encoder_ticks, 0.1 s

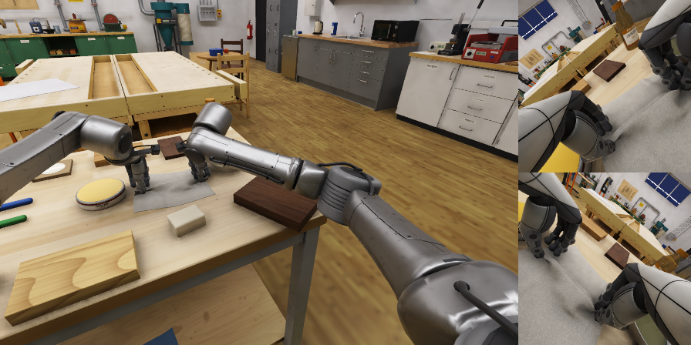R joints 65 40 -48 82 46 -74 43, 821 -193 19, 2 0 -100, 100 9 2, 0, tips 17 39 135, 25 53 135, 7 52 136, -11 51 131. L joints 88 19 -66 37 -114 58 -152, 845 -35 17, 2 0 -100, -98 19 -3, 15, tips 16 -35 135, 25 -66 135, 7 -66 135, -11 -66 131. Torso joints 577. Camera 136 -43 448, 75 -39 -53, -46 -89 0
2785,2502,1498,2982,2576,1209,2542,0,17,39,135,25,53,135,7,52,136,-11,51,131,3047,2261,1303,2466,751,2706,320,15,16,-35,135,25,-66,135,7,-66,135,-11,-66,131,577

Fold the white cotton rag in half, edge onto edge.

2785,2501,1498,2980,2577,1210,2542,0,18,58,129,22,44,132,6,46,133,-11,51,131,3051,2239,1314,2413,774,2720,272,20,15,-30,135,25,-66,135,6,-67,135,-11,-66,131,577
